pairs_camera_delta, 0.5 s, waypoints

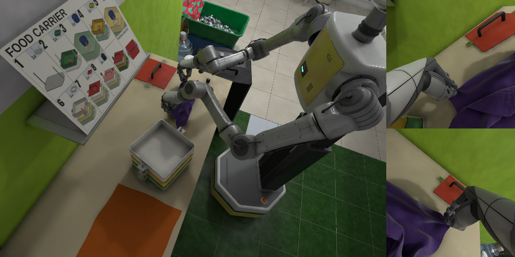R -58 -291 1314, -14 54 83, -94 -33 5, 0, tips 17 41 134, 26 54 136, 6 52 136, -11 51 131. L -122 -109 1185, -14 54 83, 95 30 -3, 0, tips 17 -40 135, 24 -53 135, 6 -53 134, -11 -52 132. Base. Camera 1817, 14 -54 -83

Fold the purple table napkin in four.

R: position x=+30 y=-19 z=-64 rotation rx=+0.2 ry=-0.4 rz=-0.4 thumb thumb_x=+1 thumb_y=+16 thumb_z=-6 index index_x=-4 index_y=-12 index_z=-5 middle middle_x=+0 middle_y=-6 middle_z=-3 ring ring_x=+0 ring_y=+0 ring_z=+0 | L: position x=+3 y=-29 z=-63 rotation rx=+0.4 ry=+1.3 rz=+7.4 thumb thumb_x=+2 thumb_y=-21 thumb_z=-8 index index_x=-2 index_y=+8 index_z=-3 middle middle_x=+0 middle_y=+3 middle_z=-2 ring ring_x=+0 ring_y=+0 ring_z=+0 | base forward=+0 left=+0 turn_left=+0.0
